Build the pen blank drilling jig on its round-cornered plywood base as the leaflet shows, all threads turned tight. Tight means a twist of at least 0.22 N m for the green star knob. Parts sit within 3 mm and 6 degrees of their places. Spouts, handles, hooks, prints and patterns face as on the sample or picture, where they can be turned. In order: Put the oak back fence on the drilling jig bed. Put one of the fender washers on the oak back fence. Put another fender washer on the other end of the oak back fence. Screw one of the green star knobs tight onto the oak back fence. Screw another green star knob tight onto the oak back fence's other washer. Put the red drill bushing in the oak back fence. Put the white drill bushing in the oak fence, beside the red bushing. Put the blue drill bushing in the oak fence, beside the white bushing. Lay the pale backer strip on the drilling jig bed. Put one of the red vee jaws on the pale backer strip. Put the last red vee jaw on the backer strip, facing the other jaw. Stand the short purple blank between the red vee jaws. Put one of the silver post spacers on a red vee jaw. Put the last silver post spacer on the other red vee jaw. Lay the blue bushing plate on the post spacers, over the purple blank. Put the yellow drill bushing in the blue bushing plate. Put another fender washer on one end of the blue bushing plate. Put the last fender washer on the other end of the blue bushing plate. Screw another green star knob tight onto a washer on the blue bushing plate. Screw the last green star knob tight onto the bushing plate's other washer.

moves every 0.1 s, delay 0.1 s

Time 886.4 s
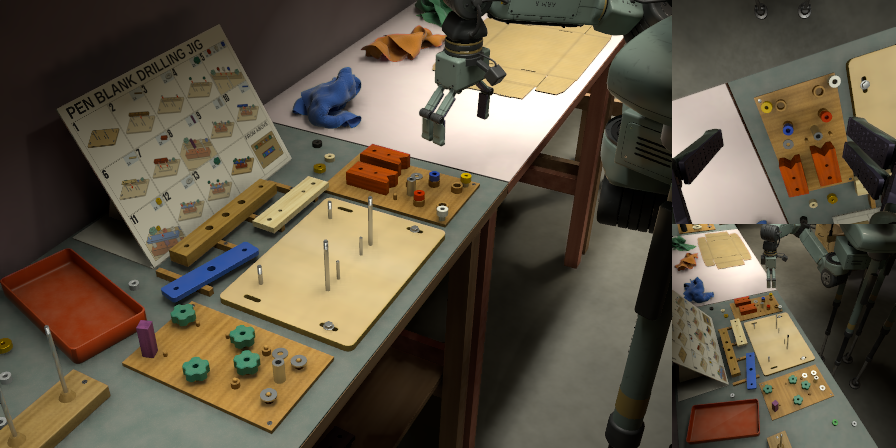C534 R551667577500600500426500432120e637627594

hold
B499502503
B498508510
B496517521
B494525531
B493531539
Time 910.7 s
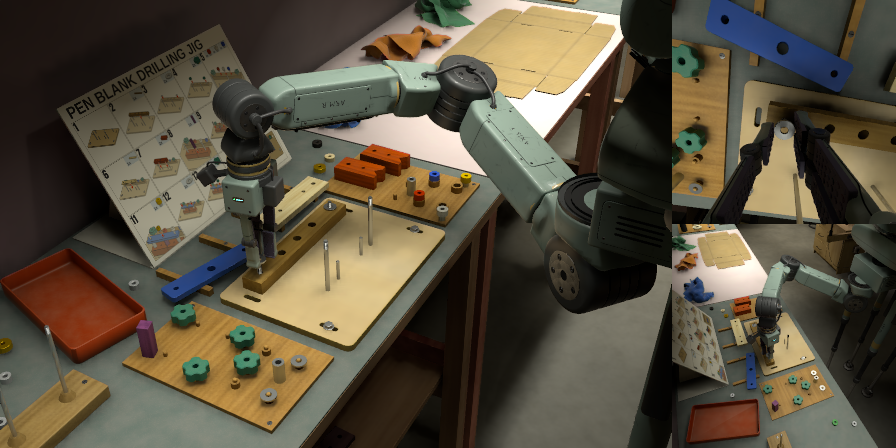C534 R466683508500600500534500594022e547636547

R500507500
R500508500
R500507500
R500506500
R500506500
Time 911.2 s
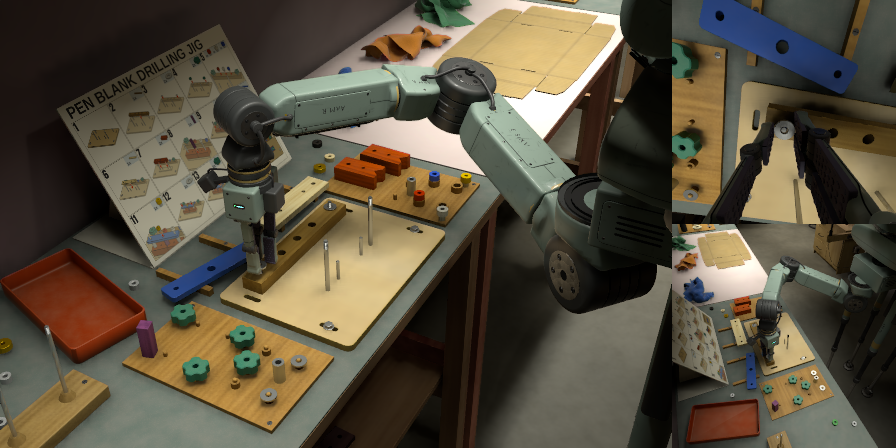C534 R466686508500600500534500594022e547637547

R500507500
R500507500
R500504500
hold
hold
R500500500500500500526
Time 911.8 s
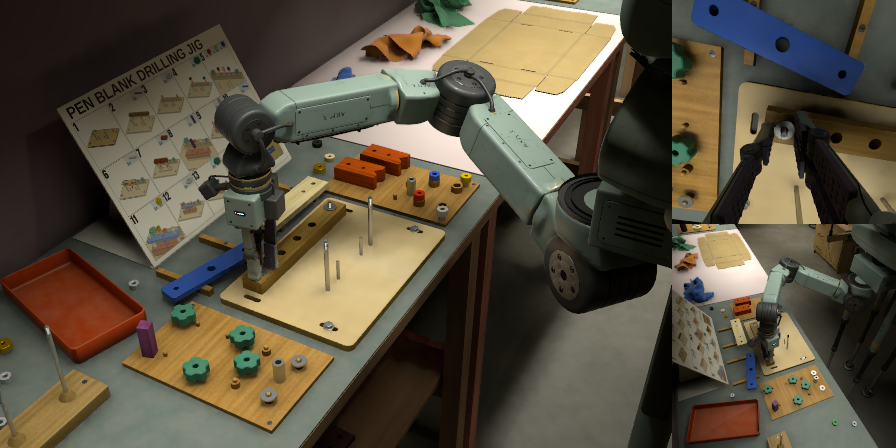C534 R466689508500600500534500594022e547638548

hold
hold
hold
hold
hold
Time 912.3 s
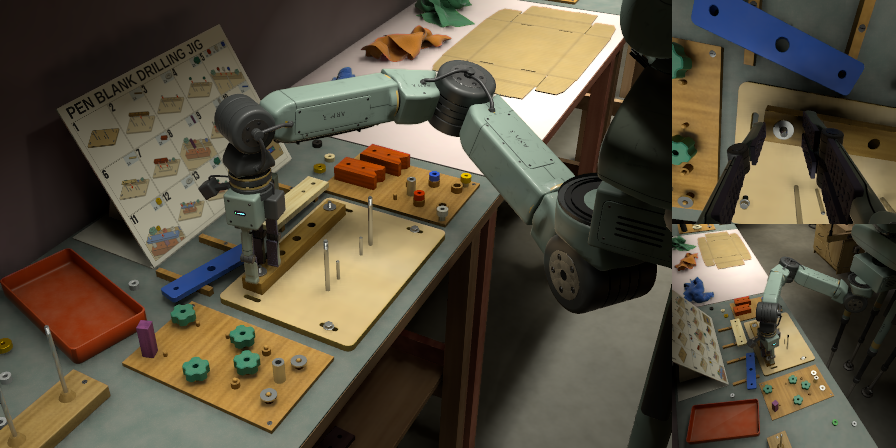C534 R466689508500600500534500594045e547638548

hold
hold
R500495499500497500500
R500484496500492500500
R499480491500481500500
R498483483500465500500e487503494
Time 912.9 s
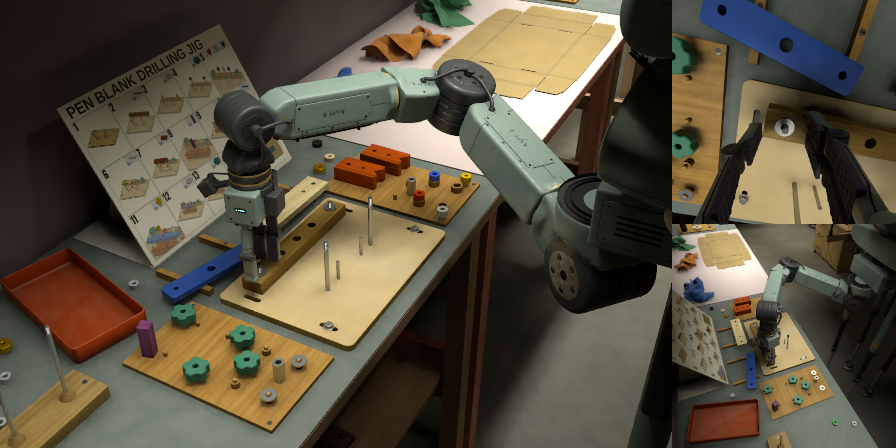C534 R466686508500600500529500596048e547637547

R497490477500453499500
R497495476500449499500
R497497476500448500500e488501493
R497498476500447500500e489494491
R498499476500448500500e488497491
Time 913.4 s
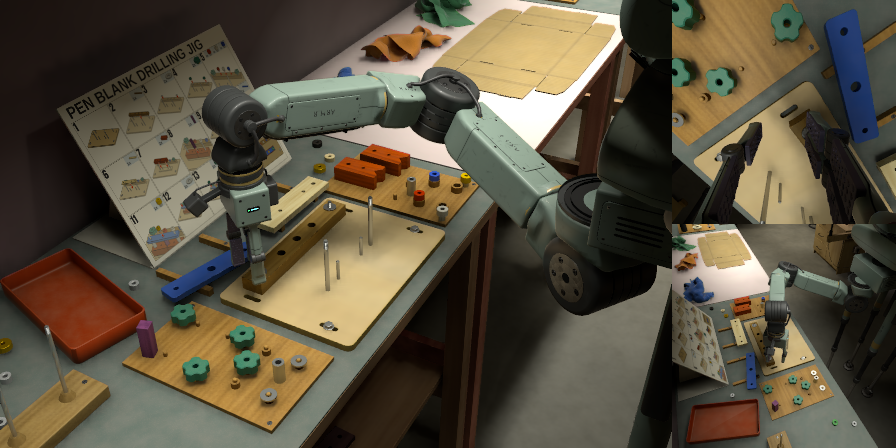C534 R465680496500600500450500586048e539639544

R498498476499449500500
R497498476499448500500e486503491
R497498476500448500500e488495489
R498499476500449500500e488498490
R498501476500448500500
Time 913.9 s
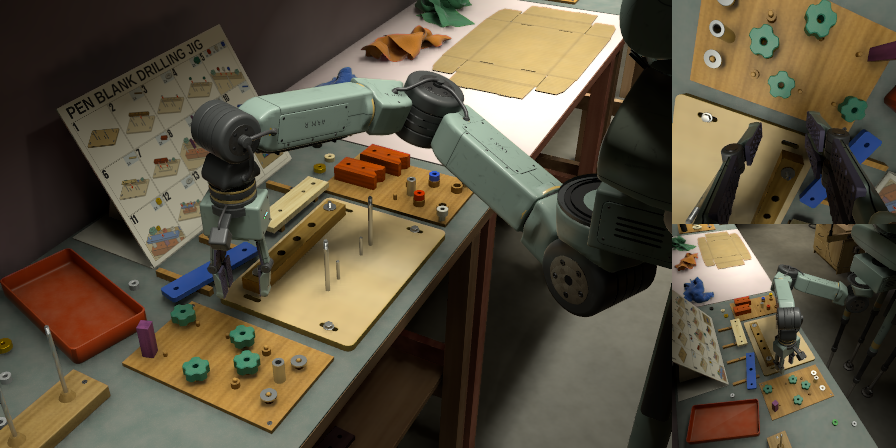C534 R464679483500600500400500508048e533638538

R498505480500457500500e489504492
R498510485500468500500e495496494
R499509492499481500500e498496497
R499504497499492500500
R500502500
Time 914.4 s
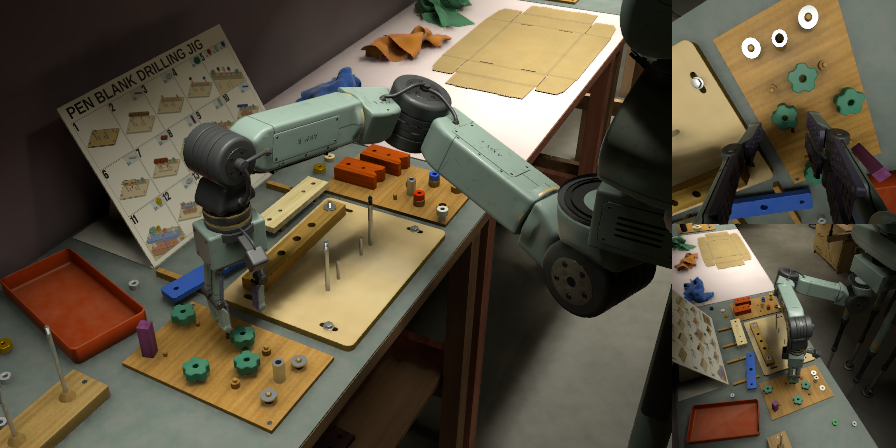C534 R463682474500600500419500442048e528638534

hold
hold
R500507500
R501515500
R501520500
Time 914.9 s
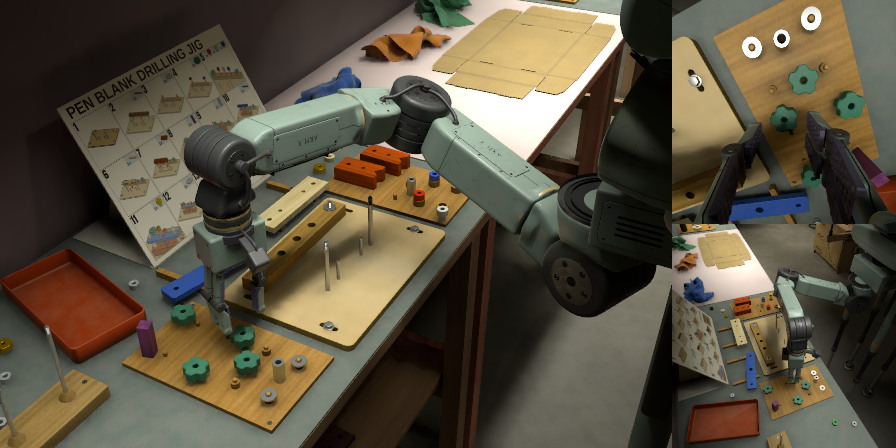C534 R463684474500600500420500440048e528639535

R500520500500501500500
R500516500
R500510500
R500505500
hold
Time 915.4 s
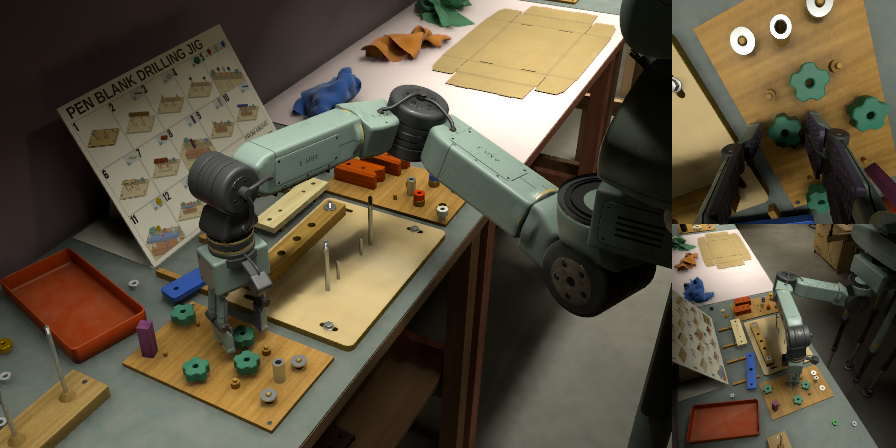C534 R463693474500600500419500441048e528643536

hold
hold
R500500499500500500460
R500500500500500500460
R500500500500500500460
R500500500500500500460
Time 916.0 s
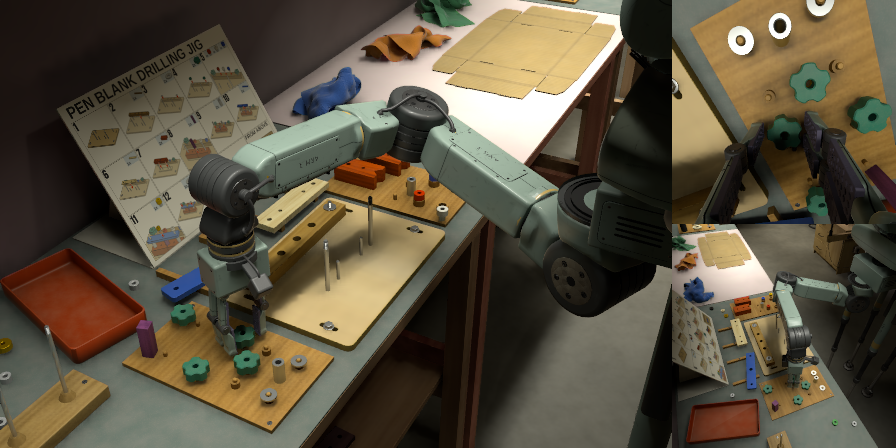C534 R463693474500600500419500441040e528643536

hold
hold
hold
hold
R500494501500499500500
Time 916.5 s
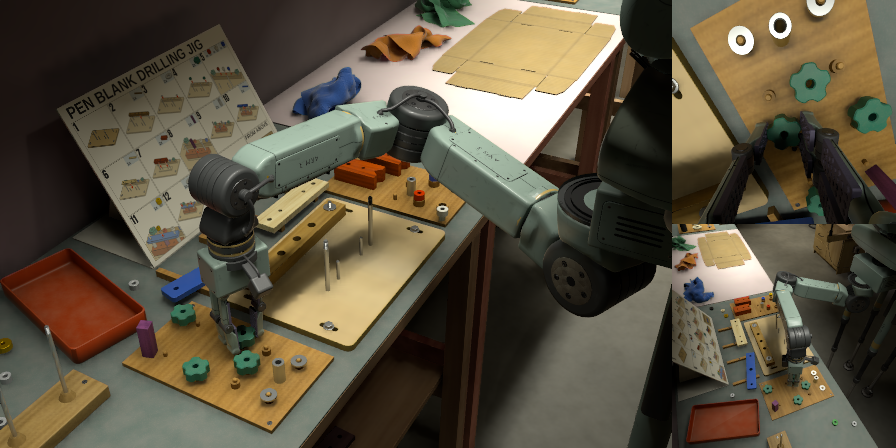C534 R463693474500600500419500441034e528643536

R500485502500498500500
R501477512500488500500
R503475528500473500500
R504477541500460500500e523491515
R505482547500454500500e526491516
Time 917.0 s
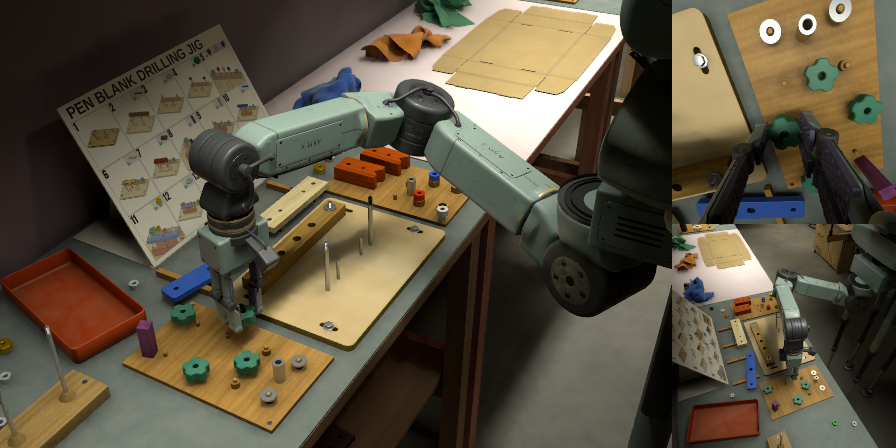C534 R464685480500600500433500426034e531641538

R505486549501451500500e524499516
R505491550501451500500e525496514
R503499540500460500500e521497511
R502505527500473500500
R501508514501485500500
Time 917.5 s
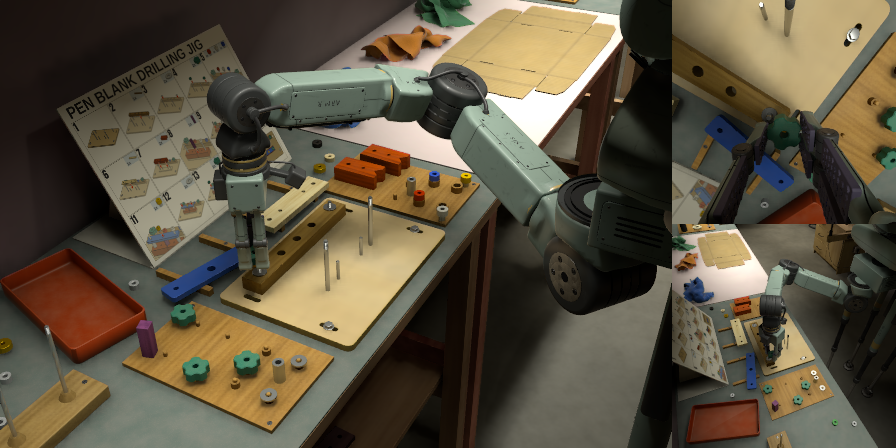C534 R466678505500600499511499401034e544639546

R501505505501493500500
hold
R500500500
hold
R500502500
R500506500
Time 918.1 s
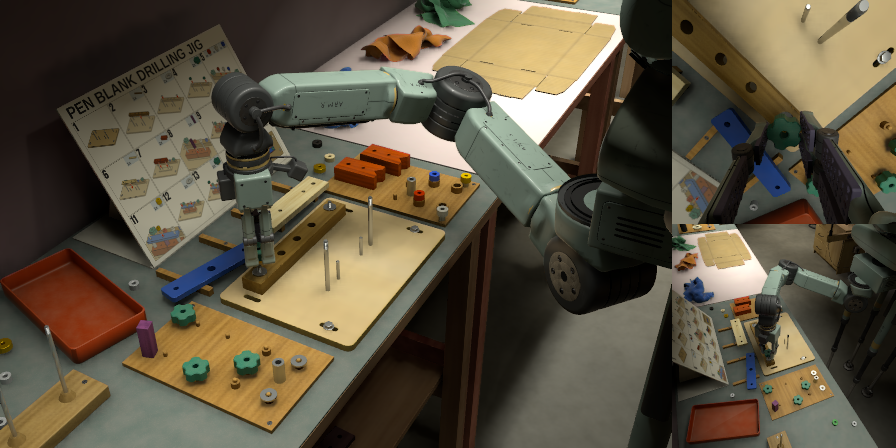C534 R466681508500600500525500403034e545641547

R500508500
R499507500
R500506500
R500506500
R500505500500513500500
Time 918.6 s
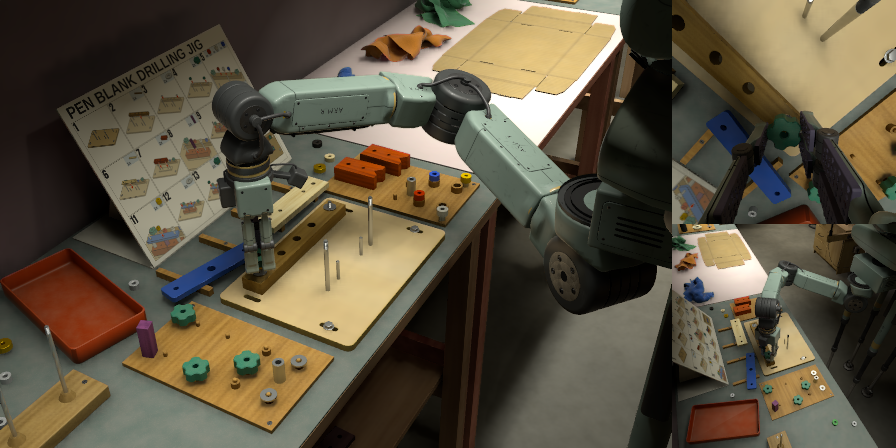C534 R466684508500600500525500403034e545642548

R500502500500535500500
R500502500500550500500
R500502500500556500500
R500502500500557500500
R500502500500556500500
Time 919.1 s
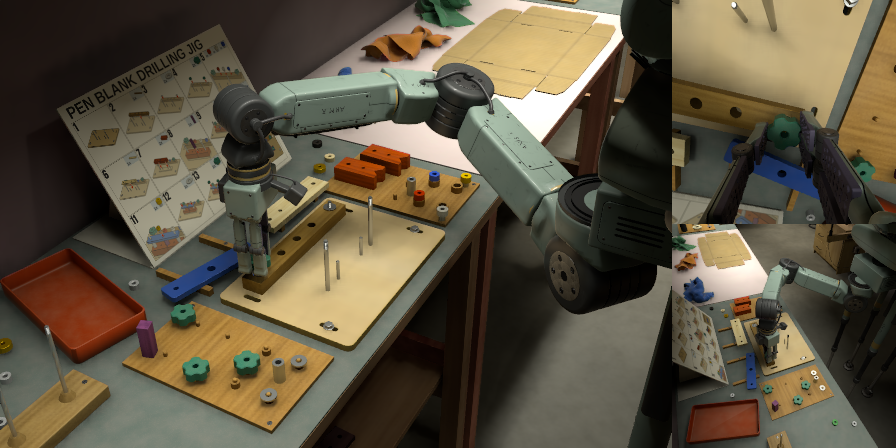C534 R466685508500600500462500408034e546639548

R500502500500557500500
R500502500500556500500
R500502500500557500500
R500502500500556500500e501497499
R500502500500556500500
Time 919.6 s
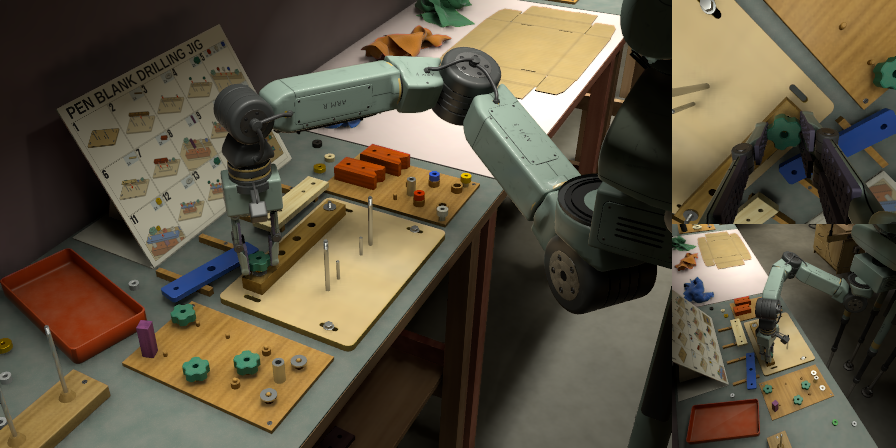C534 R466685508500600500401500487034e548632546

R500502500500556500500e499502501
R500502500500556500500e499502501
R500502500500557500500e499501500
R500502500500557500500e498503500
R500502500500556500500
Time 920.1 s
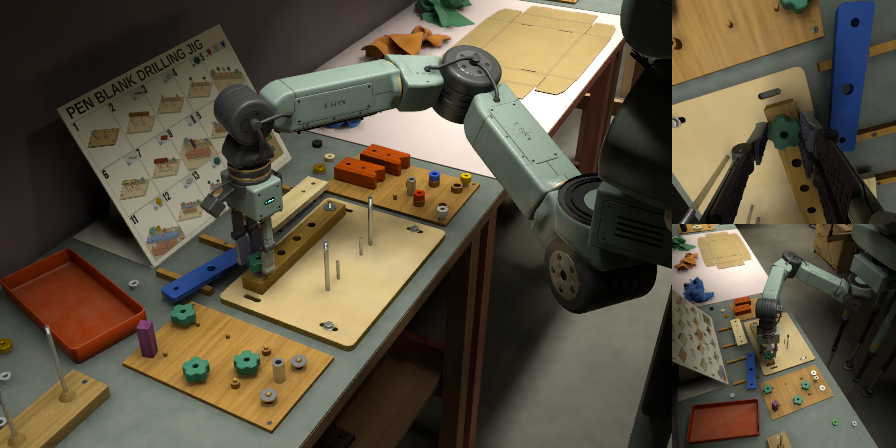C534 R466685508500600500440500580034e548632546

R500502500500557500500e499501500
R500502500500556500500e498502500
R500502500500556500500e499501500
R500502500500557500500e500502501
R500502500500556500500
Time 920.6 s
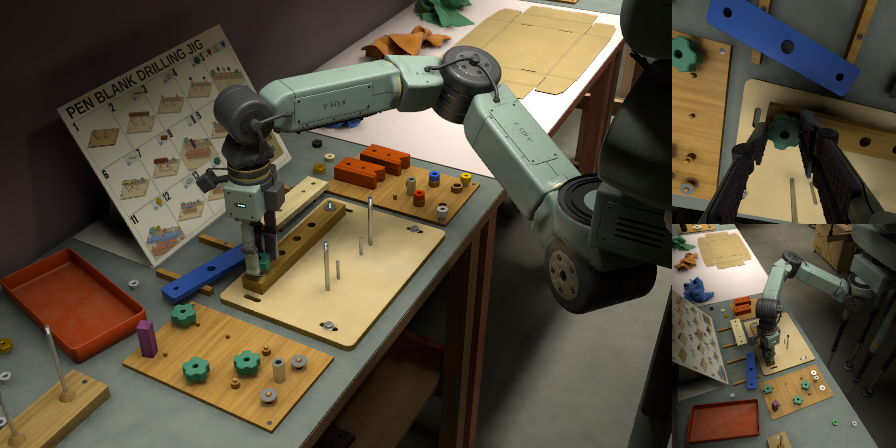C534 R466685508500600500539500592034e548632546

R500502500500556500500e499501500
R500502500500556500500e499503501
R500502500500555500500e499502500
R500502500500544500500e498505501
R500502500500522500500
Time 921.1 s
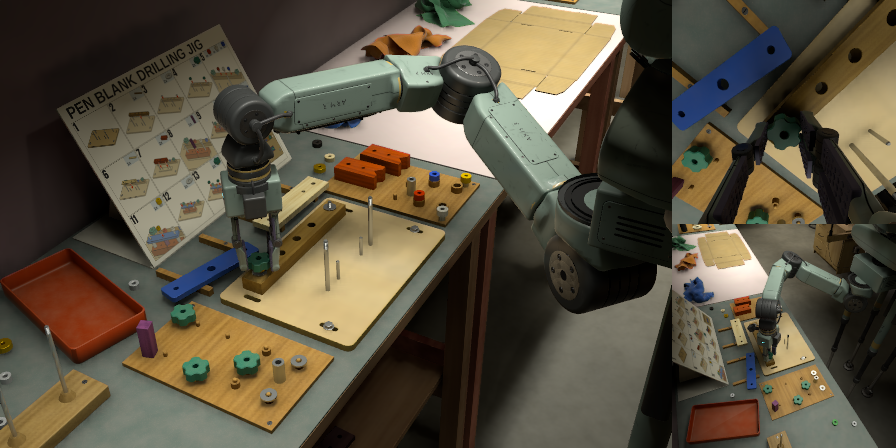C534 R466685508500600500599500513034e548632546

hold
hold
R500502500500499500511
hold
hold
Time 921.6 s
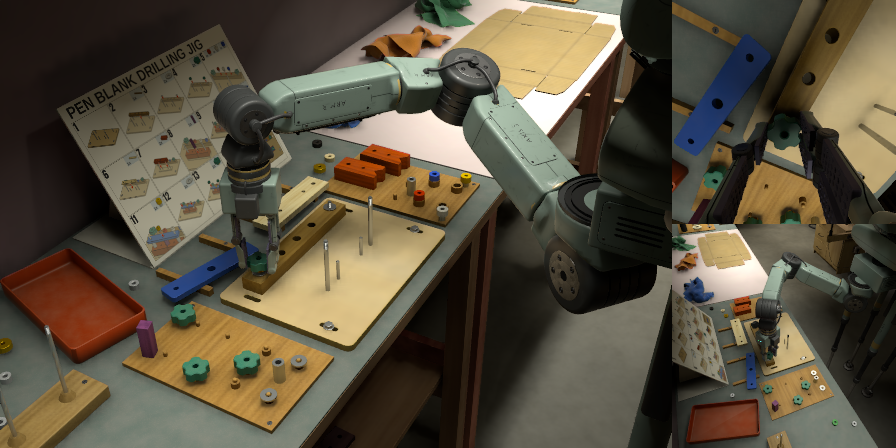C534 R466685508500600500600500493035e548633546

hold
R500499500500496500500
R500499500500477500500
R500500500500456500500
R500500500500446500500
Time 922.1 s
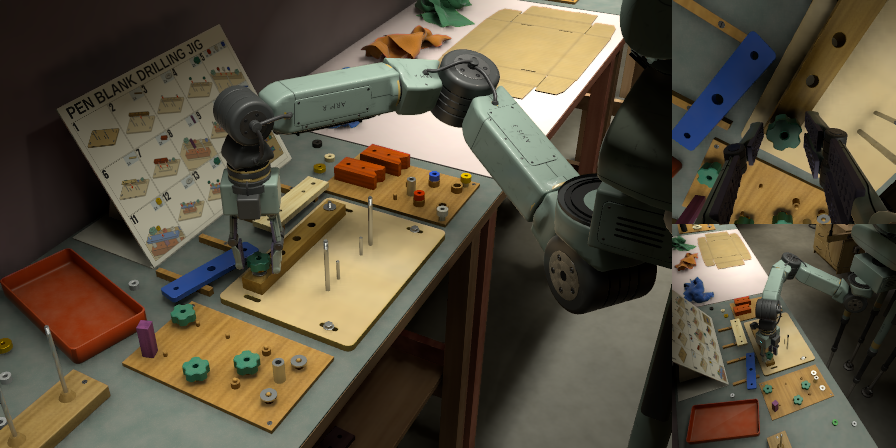C534 R466685508500600500600500508045e548634546

R500500500500445500500e494517503
R500500500500445500500
R500500500500444500500
R500499499500443500500e498503500
R500499499500444500500e500496499
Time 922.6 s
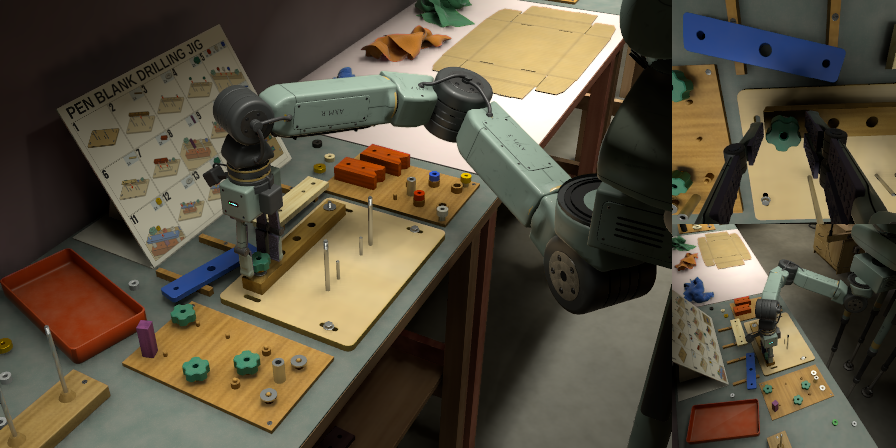C534 R466685508500600500545500590045e546642548

R501500500500444500500
R501500501500444500500e500504501
R500500500500444500500e501496499
R500500500500443500500
R500500500500444500500
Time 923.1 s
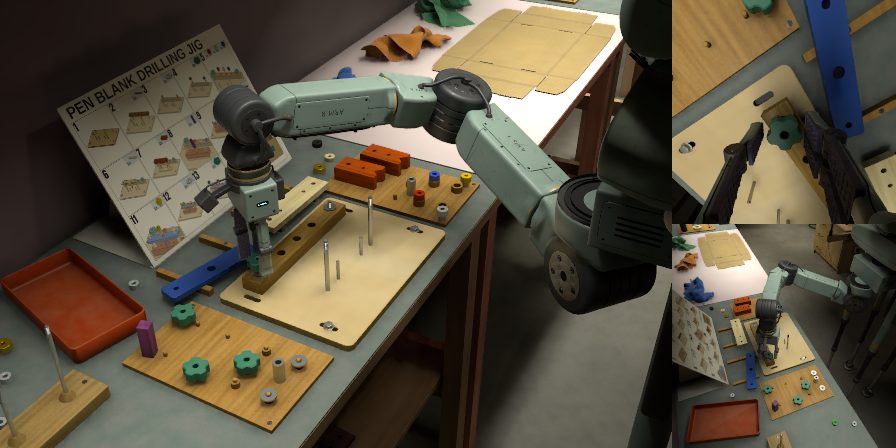C534 R466685508500600500444500583045e546641548

R500501501500444500500e501498500
R500500501500445500500
R501499500500445500500
R500500500500444500500e500499500
R500501500500444500500e502493499
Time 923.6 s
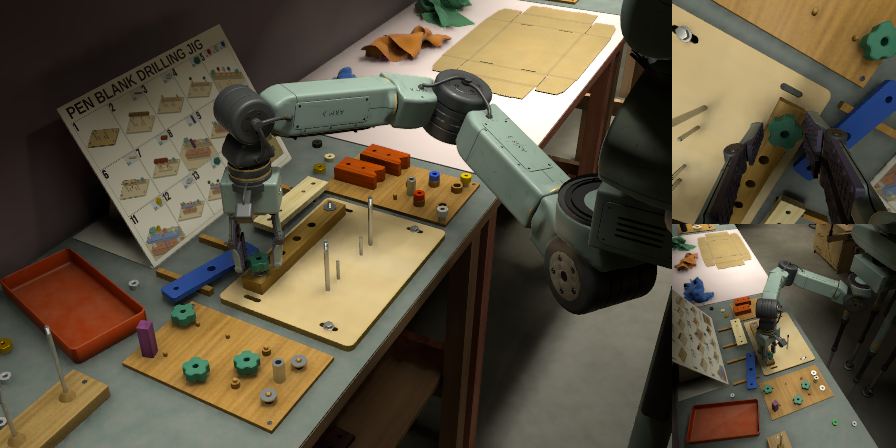C534 R467685508500600500400500494045e545643548

R500500500500444500500
R499500500500443500500e498504500
R499500501500444500500e500496499
R500500500500444500500
R500500500500445500500
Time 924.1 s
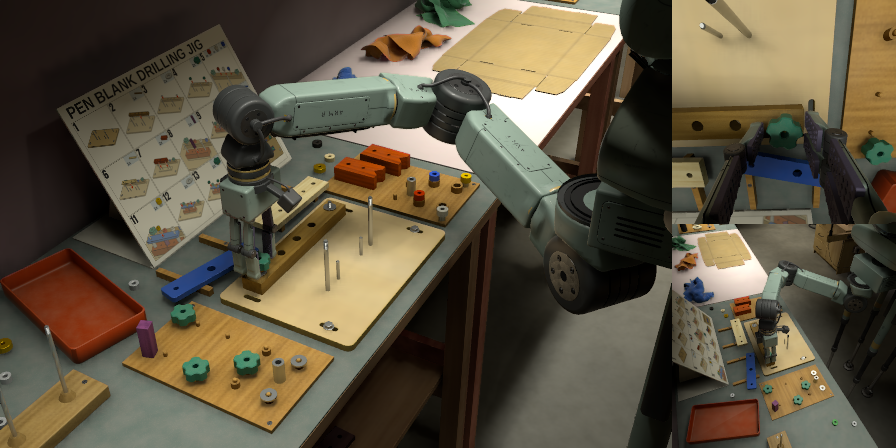C534 R466685508500600500456500410045e546642548

R499501500500448500500
R500500500500466500500
hold
hold
hold
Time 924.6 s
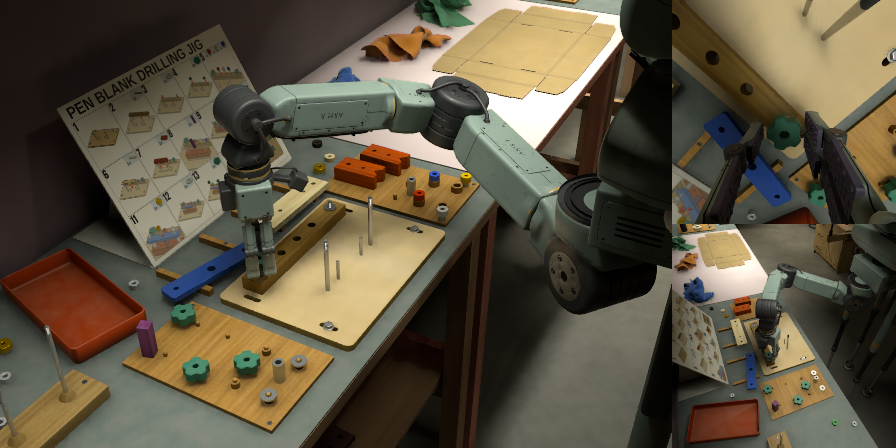C534 R466685508500600500525500403045e545645548

R500500500500500500460
R500500500500500500460
R500500500500500500460
R500500500500500500462
hold
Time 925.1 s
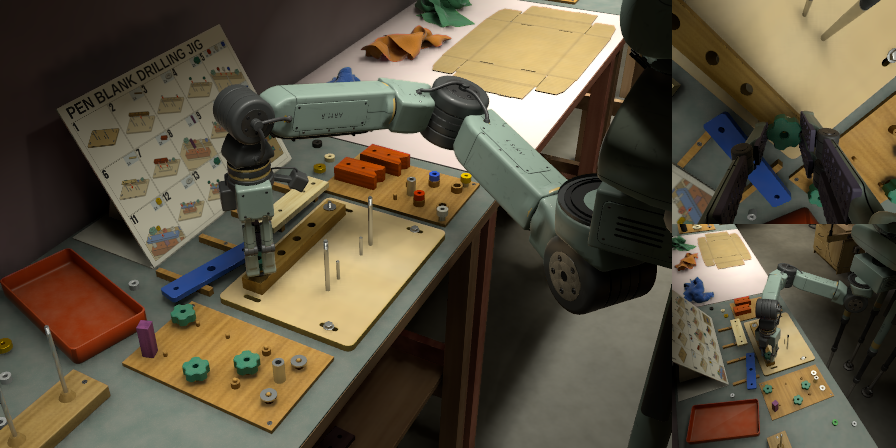C534 R466685508500600500525500403035e545645548

hold
hold
hold
R500500500500513500500
R500501500500535500500
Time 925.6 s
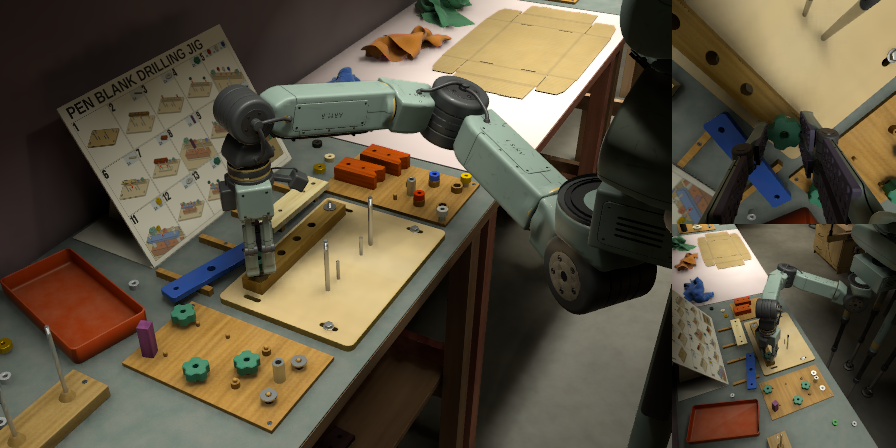C534 R466685508500600500523500403034e545645548

R500501500500550500500
R500501500500555500500e504485498
R500501500500556500500
R500501500500556500500
R500501500500556500500
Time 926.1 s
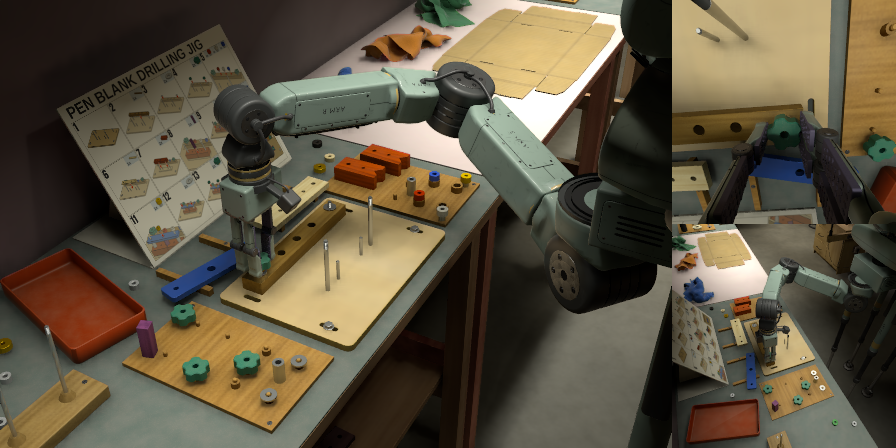C534 R466685508500600500435500424034e546639548

R500501500500556500500
R500501500500556500500
R500501500500557500500
R500501500500556500500e499497498
R500501500500555500500
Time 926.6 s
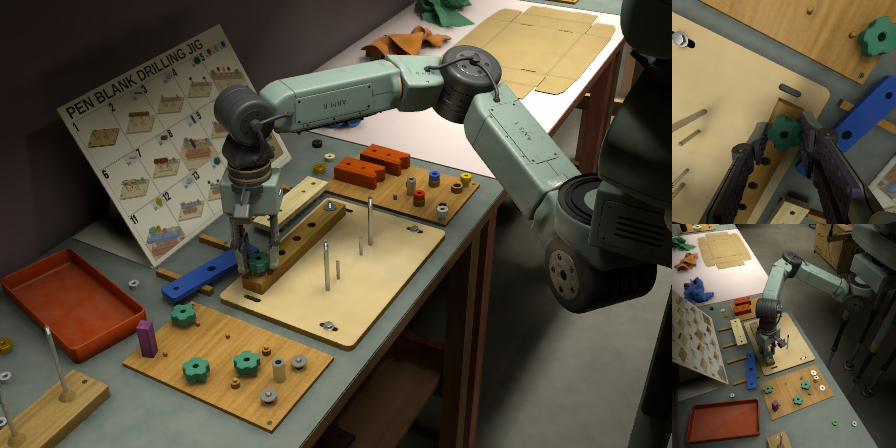C534 R466685508500600500402500520034e548632546

R500501500500555500500e500499499
R500501500500556500500e499503501
R500501500500556500500
R500501500500555500500e499503501
R500501500500556500500
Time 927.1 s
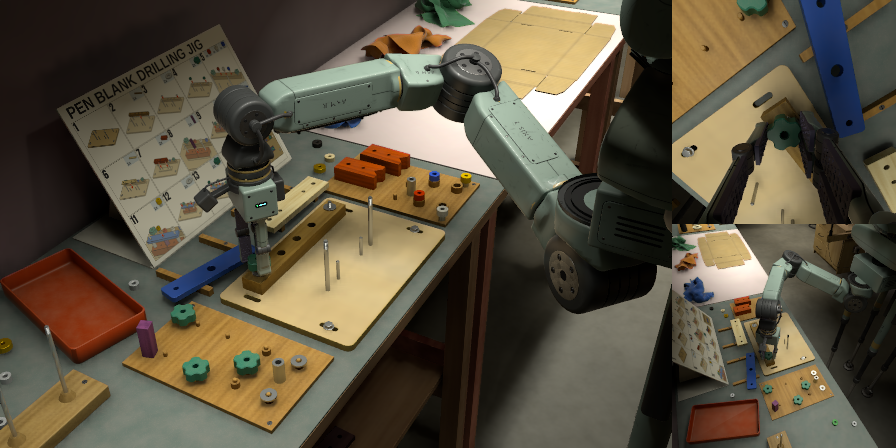C534 R466685508500600500467500594034e548631546

R500501500500557500500e500500500
R500501500500557500500e499503501
R500501500500555500500
R500501500500555500500e499503501
R500501500500557500500
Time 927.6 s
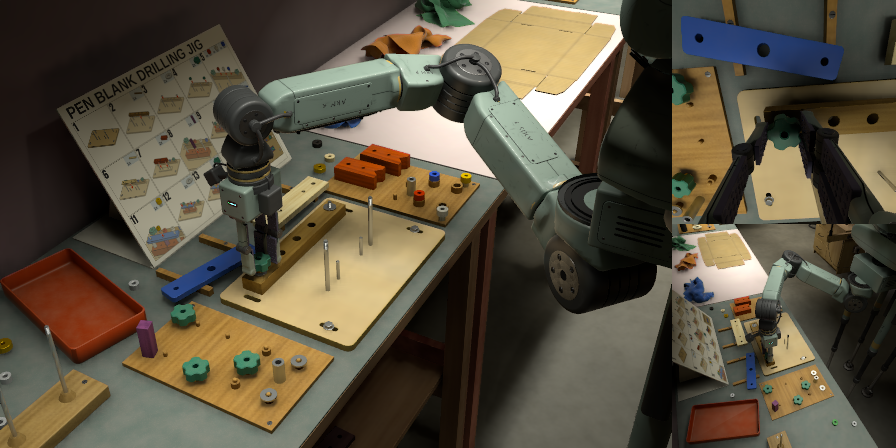C534 R466685508500600500565500576034e548631546

R500501500500556500500e500498499
R500501501500556500500e500503501
R500501501500542500500
R500501500500521500500
hold
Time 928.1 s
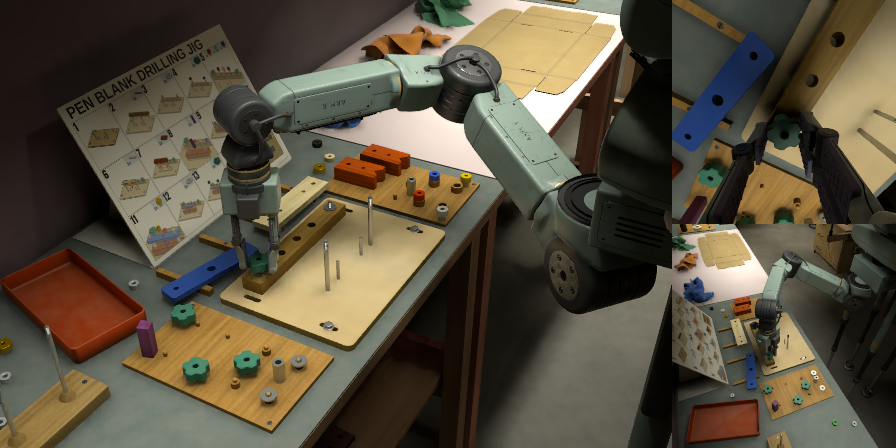C534 R466685508500600500600500496034e548631546

hold
R500500500500500500511
hold
hold
hold
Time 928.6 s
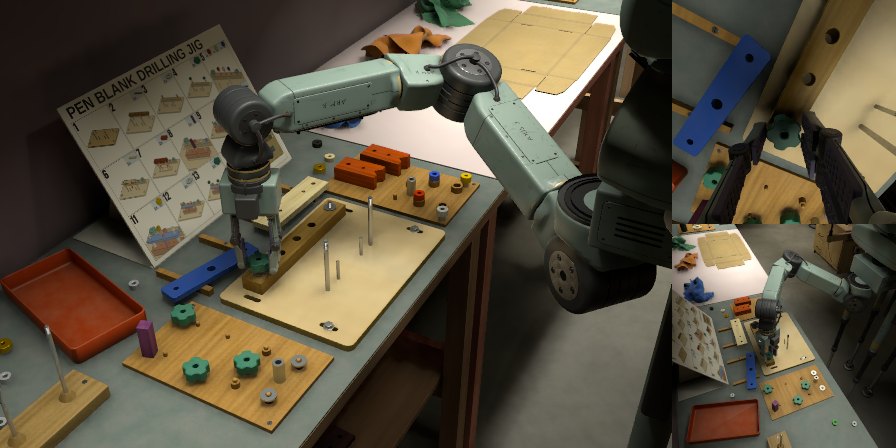C534 R466685508500600500600500493042e548631545

R500500500500496500500
R500500500500476500500
R500500500500456500500
R500500500500447500500
R500500500500444500500e495518504
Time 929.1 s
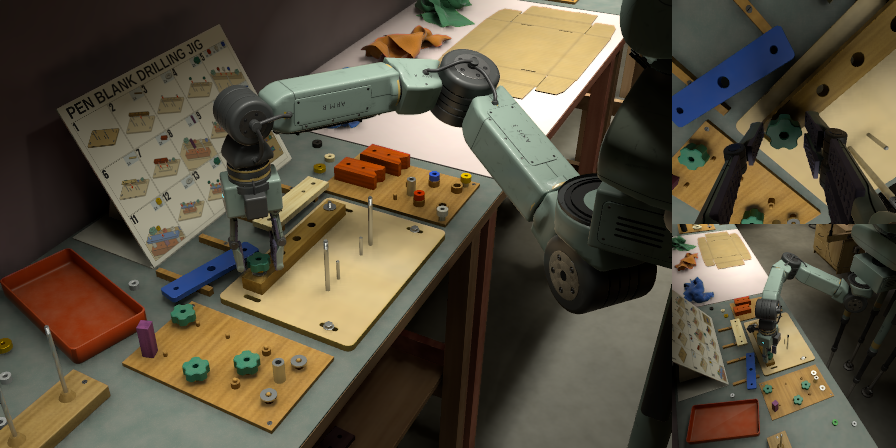C534 R466685508500600500593500536045e548633546

R500500499500443500500
R500501499500444500500
R500500500500443500500
R500500500500443500500
R500500500500444500500e501498500
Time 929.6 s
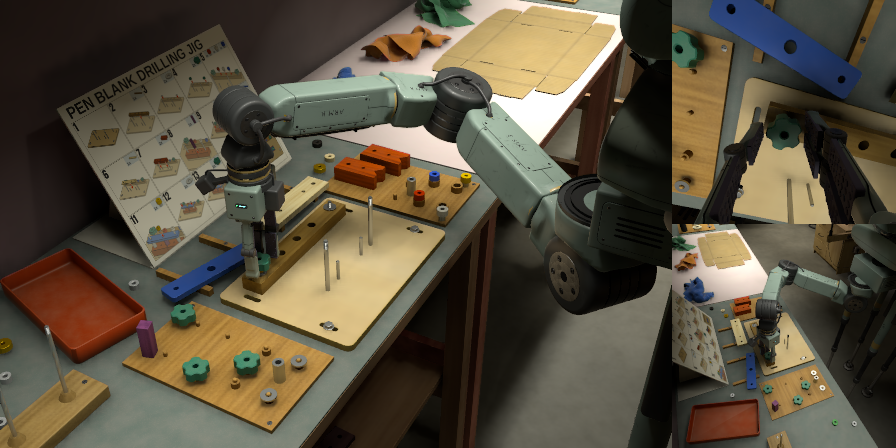C534 R466685508500600500515500599045e546641548

R501500500500444500500
R501500500500443500500
R500501500500443500500e501498500
R500501500500445500500
R500499500500445500500
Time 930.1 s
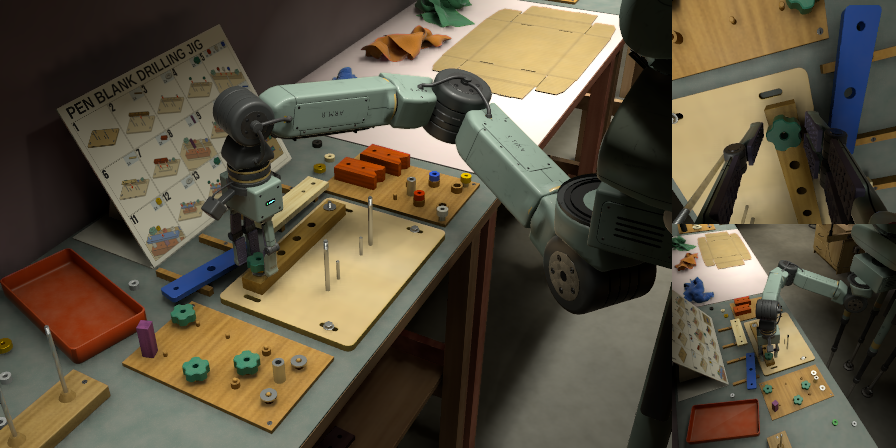C534 R466686508500600500422500562045e546642548

R500500500500443500500e500500500
R500500501500444500500e503492499
R500499501500444500500
R500500501500445500500e498503500
R500501500500445500500e501497500
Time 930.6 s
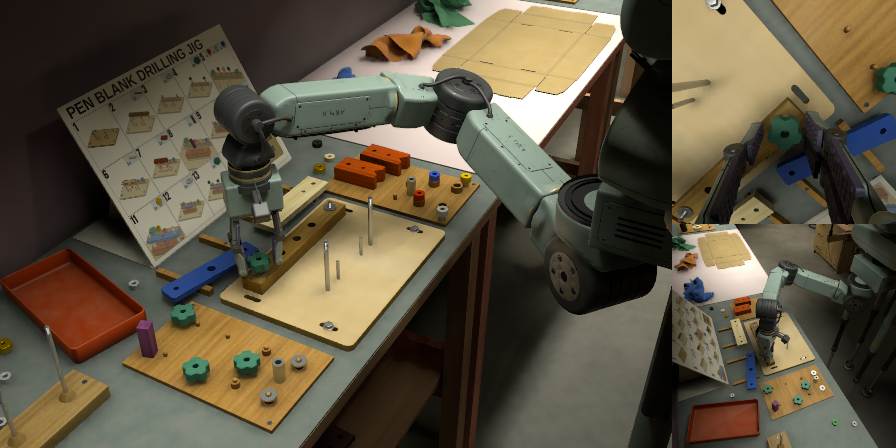C534 R466685508500600500407500463045e546642548

R500500500500445500500
R500500500500445500500
R499501500500443500500e500497499
R499500500500444500500
R500499500500448500500e499502500
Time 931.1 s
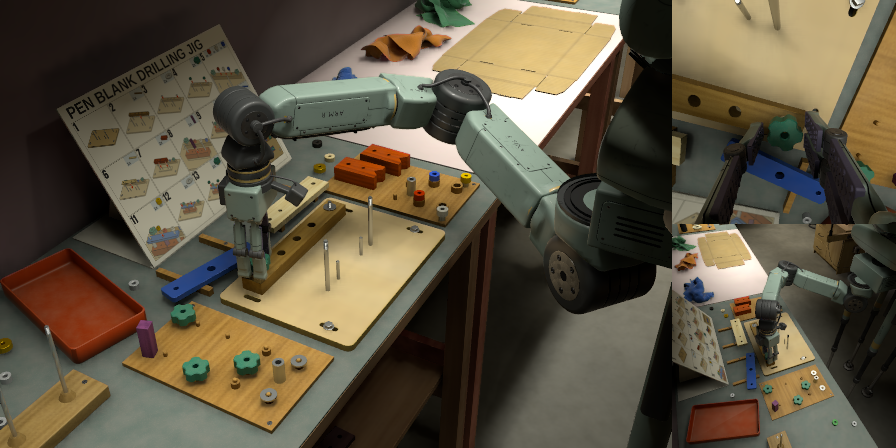C534 R466686508500600500485500401045e546642548

R500500500500467500500
R500500500500488500500
hold
hold
R500501500500501500460
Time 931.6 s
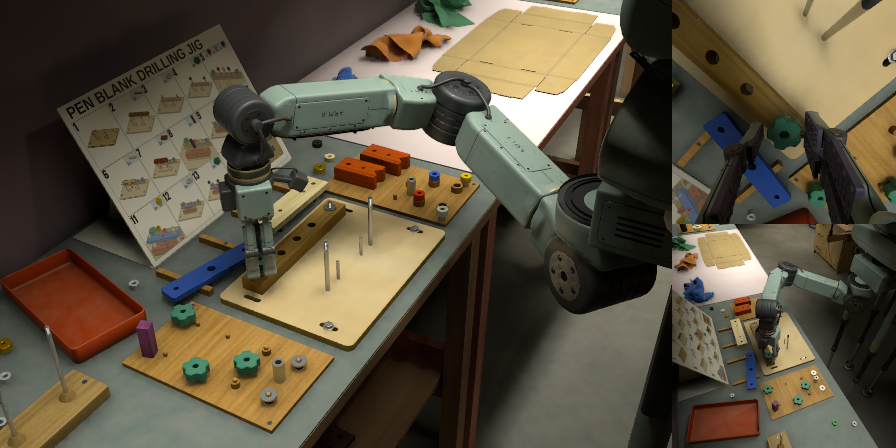C534 R466685508500600500525500403045e545643548

R500501500500500500460
R500500500500500500460
R500500500500500500461
hold
hold
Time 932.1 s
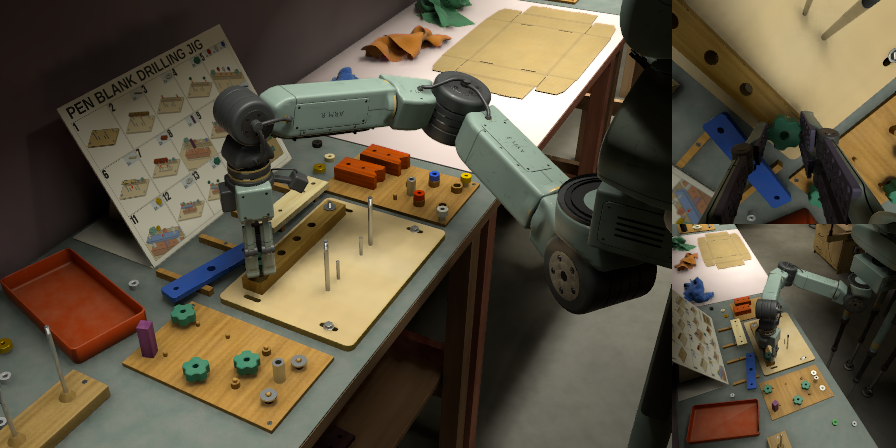C534 R466686508500600500525500403034e545643548

hold
hold
R500500500500504500500
R500500500500524500500
R500500500500544500500
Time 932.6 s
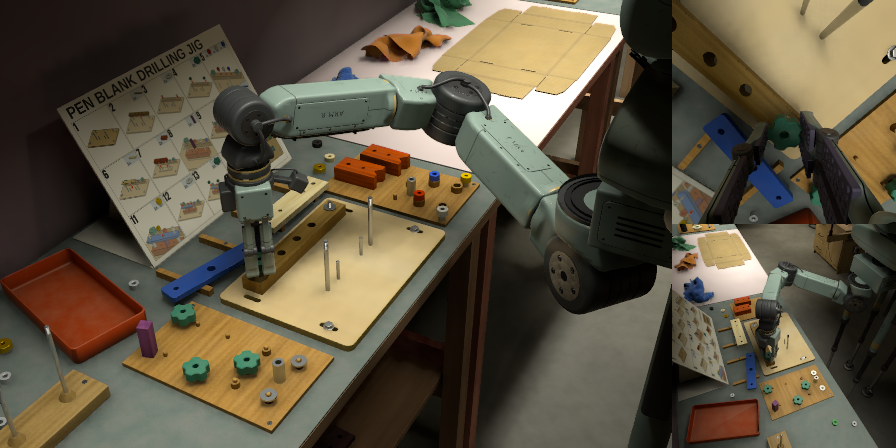C534 R466686508500600500518500402034e545643548

R501500500500553500500
R501500500500556500500
R501500500500556500500
R500500500500556500500
R500500500500557500500
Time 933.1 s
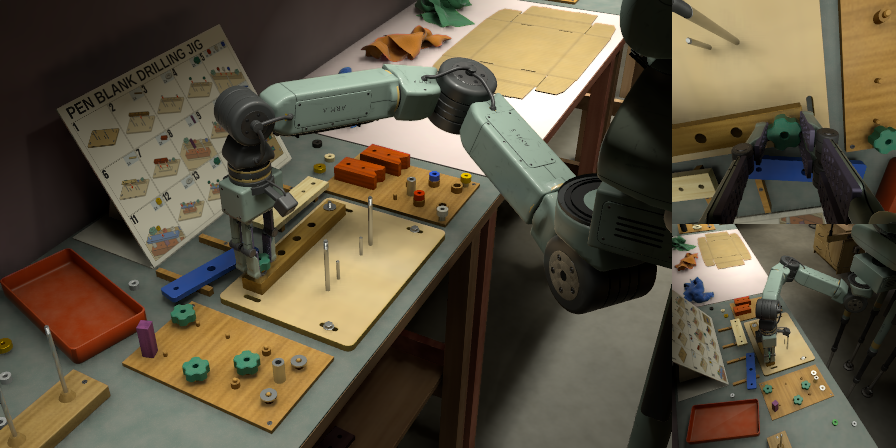C534 R466686508500600500428500431034e547637547

R500500500500557500500
R500500500500556500500e501494498
R500500500500556500500
R500500500500556500500e500496498
R500500500500556500500e498502500
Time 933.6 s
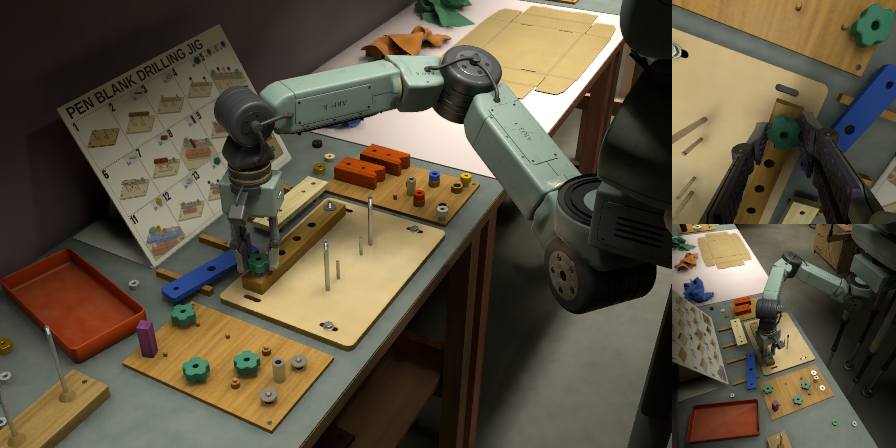C534 R466686508500600500404500529034e548632546

R500500500500556500500
R500500500500555500500e499503501
R500500500500557500500
R500500500500556500500e500498499
R499500500500556500500e499503501
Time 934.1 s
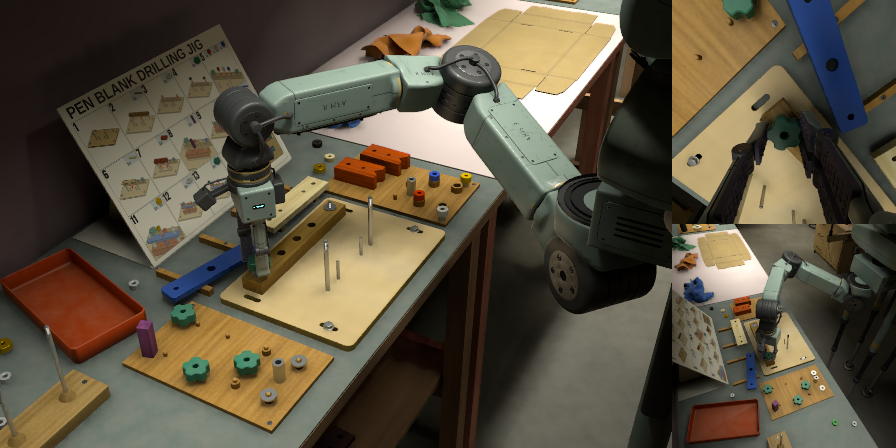C534 R466686508500600500477500597034e548632546

R499500500500556500500
R499500500500557500500e499503501
R500500500500556500500
R500500501500556500500e501497499
R500500501500556500500e500503501
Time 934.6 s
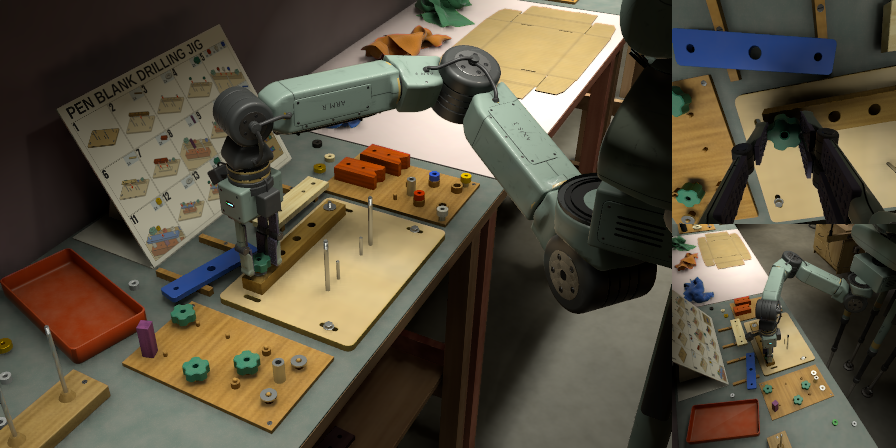C534 R466686508500600500573500569034e548632546

R500500501500556500500
R500500501500552500500e499504501
R500500501500534500500
Re499505502
R500500500500502500500
